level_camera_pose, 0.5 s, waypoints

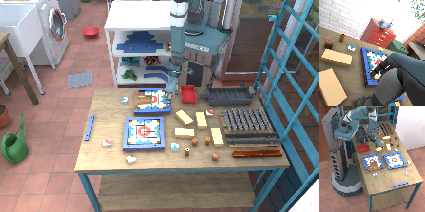R 76 936 1014, 12 99 -9, -55 -1 -84, 38, tips 15 10 124, 15 83 125, 6 43 74. Base. Camera 1067, 0 70 72, 100 0 0
R519734504512599491445499416038t500500500i500500500m500500500 B500500500

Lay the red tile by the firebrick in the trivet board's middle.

R569742505521598497487500401038i500501500m500500499
